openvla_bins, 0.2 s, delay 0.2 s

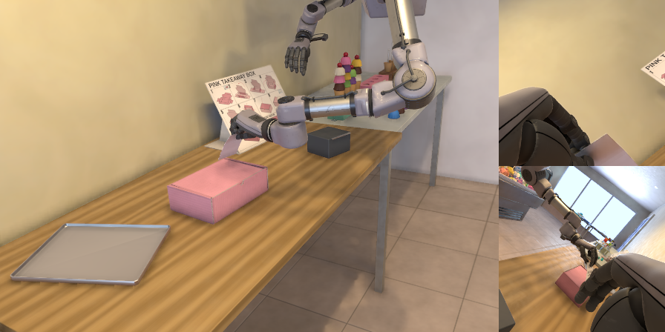R 201 -368 1760, -6 100 5, -34 3 -94, 52, tips 15 13 125, 24 80 126, 5 80 125, -14 81 122, -35 81 109. L -34 -94 1374, -53 44 73, 52 84 -13, 0, tips 15 -42 123, 21 -52 125, 5 -54 125, -12 -43 56, -28 -40 51. Base. Camera 1387, -6 -93 -37

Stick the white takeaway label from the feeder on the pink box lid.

128 128 128 128 128 128 137 128 128 128 128 128 128 128 128 128 128 128 128 128 128 128 117 134 118 128 126 127 0 128 128 128 128 128 128 128 128 128 128 128 128 128 128 128 128 128 128
